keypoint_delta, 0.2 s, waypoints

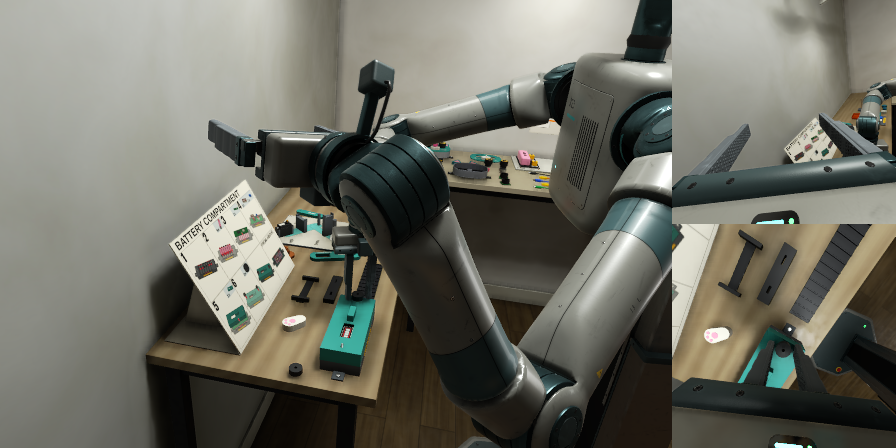R 79 629 966, 0 100 0, 99 0 16, 36. L -73 159 594, -49 7 87, 87 13 48, 128. Camera 1556, 2 42 91, 100 -4 0

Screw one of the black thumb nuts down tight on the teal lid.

R500500500507500479491500520 L500500500500500501500499500
